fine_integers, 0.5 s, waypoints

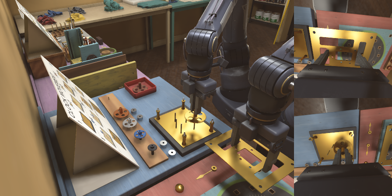R 429 -10 111, 0 0 -100, -1 100 0, 11. L 431 209 105, 0 0 -100, -1 100 0, 88. Base. Camera 836 442 553, -38 -74 -55, -87 48 -5
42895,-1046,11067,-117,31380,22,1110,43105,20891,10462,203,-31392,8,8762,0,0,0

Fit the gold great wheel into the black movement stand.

42990,-1011,9300,-116,31387,31,8,43105,20880,10573,204,-31392,-7,7766,0,-4,-5
